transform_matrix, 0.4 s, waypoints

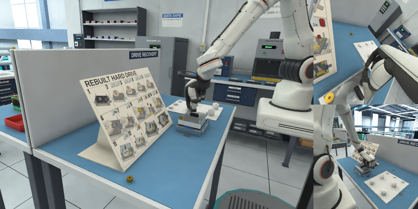R 488 177 55, 1 -3 -100, 53 -84 3, 8, tips 24 46 154, 25 87 157, 9 63 102, -14 58 89, -31 57 81. Base. Camera 218 1053 369, 45 -84 -31, -88 -48 4
matrix: 0.845 0.535 0.010 0.488 0.535 -0.844 -0.029 0.177 -0.007 0.030 -1.000 0.055; gripper: 0.008; thumb: 0.024 0.046 0.154; index: 0.025 0.087 0.157; middle: 0.009 0.063 0.102; ring: -0.014 0.058 0.089; little: -0.031 0.057 0.081
base: 0.000 0.000 0.000

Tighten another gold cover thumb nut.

matrix: 0.376 0.926 0.030 0.487 0.927 -0.376 -0.011 0.175 0.001 0.032 -0.999 0.056; thumb: 0.024 0.045 0.154; middle: 0.009 0.062 0.105; ring: -0.014 0.058 0.092; little: -0.031 0.056 0.084
base: 0.000 0.001 0.000
